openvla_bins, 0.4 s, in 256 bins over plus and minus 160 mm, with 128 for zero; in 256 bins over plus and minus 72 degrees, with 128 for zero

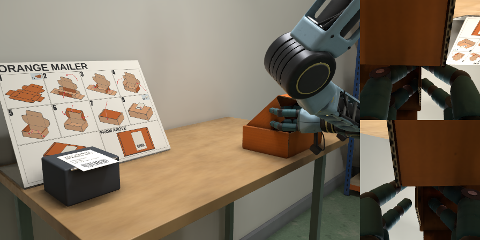R 404 -36 1039, -69 -8 72, -73 12 -68, 25, tips 19 -21 131, 19 20 131, -19 20 131, -19 -20 131. L 266 -9 904, -71 -8 70, -70 17 -70, 0, tips 19 6 130, 19 -6 131, -19 -5 130, -19 7 131. Base. Camera 1057, -1 -98 -19

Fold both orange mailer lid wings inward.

156 128 116 128 128 128 58 128 128 128 128 128 128 128 128 128 128 128 128 128 128 128 128 128 128 0 128 129 130 128 128 128 128 129 127 128 128 128 128 128 128
